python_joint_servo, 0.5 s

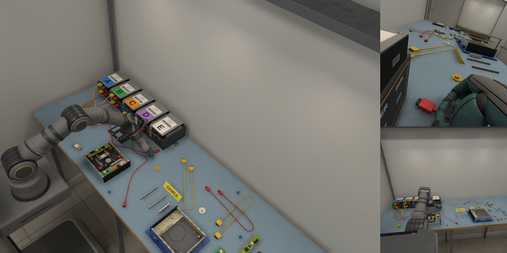R joints 6 59 10 75 111 -62 -15, 596 -138 -2, 43 -23 -88, -40 -92 4, 0, tips 15 30 90, 16 42 92, 6 36 59. Torso joints 564. Base. Camera -29 -872 1203, 54 44 -72, 71 -70 10
arm.servo_j([0.111, 1.029, 0.182, 1.316, 1.939, -1.088, -0.256])
arm.gripper.move(0.000)
arm.move_thumb(0.015, 0.030, 0.090)
arm.move_index(0.016, 0.042, 0.092)
arm.move_middle(0.006, 0.036, 0.059)
torso.move(0.564)
base.move(0.000, 0.000, 0.000)

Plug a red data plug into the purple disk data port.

arm.servo_j([0.118, 0.960, 0.197, 1.354, 1.956, -1.114, -0.284])
arm.move_thumb(0.015, 0.034, 0.088)
arm.move_index(0.017, 0.038, 0.089)
arm.move_middle(0.006, 0.036, 0.054)
